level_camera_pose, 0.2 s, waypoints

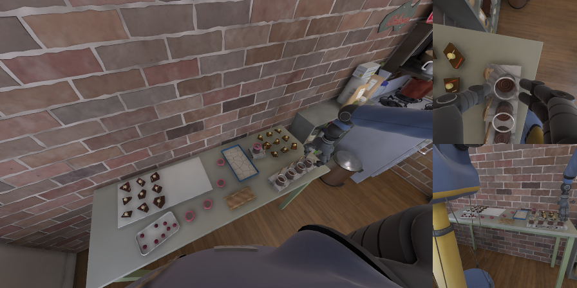R 601 785 558, 4 100 6, 51 3 -86, 56, tips 0 -40 176, 15 38 178, -15 39 178. Base. Camera 883, 0 76 65, 100 1 0
R650696389504600506551503414056t500500500i500500500m500500500 B500500500

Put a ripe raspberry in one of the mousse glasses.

R650696389504600506551503414058t500499500i500502500m500501500
